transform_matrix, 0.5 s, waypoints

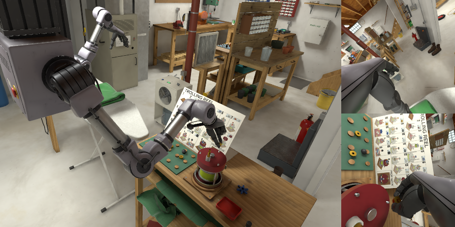R 555 -455 185, 14 -52 -84, 82 54 -19, 14, tips 15 33 124, 22 62 125, 5 62 125, -12 43 55, -28 40 51. L 592 424 415, 0 0 -100, -100 0 0, 96, tips 15 12 123, 26 -105 124, 5 -106 125, -16 -106 122, -40 -102 103. Base. Camera -188 -869 805, 61 61 -51, 73 -68 7
right matrix: -0.556 0.819 0.144 0.555 0.662 0.541 -0.519 -0.455 -0.502 -0.193 -0.843 0.185; gripper: 0.014; thumb: 0.015 0.033 0.124; index: 0.022 0.062 0.125; middle: 0.005 0.062 0.125; ring: -0.012 0.043 0.055; little: -0.028 0.040 0.051
left matrix: 0.000 -1.000 0.000 0.592 -1.000 0.000 0.000 0.424 0.000 0.000 -1.000 0.415; gripper: 0.096; thumb: 0.015 0.012 0.123; index: 0.026 -0.105 0.124; middle: 0.005 -0.106 0.125; ring: -0.016 -0.106 0.122; little: -0.040 -0.102 0.103
base: 0.000 0.000 0.000

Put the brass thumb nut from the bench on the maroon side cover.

right matrix: -0.799 0.591 0.114 0.555 0.535 0.784 -0.315 -0.459 -0.276 -0.190 -0.942 0.186; gripper: 0.000; thumb: 0.017 0.052 0.117; index: 0.021 0.052 0.122; middle: 0.005 0.052 0.120; ring: -0.012 0.043 0.056
left matrix: 0.000 -1.000 0.000 0.593 -1.000 0.000 0.000 0.424 0.000 0.000 -1.000 0.415
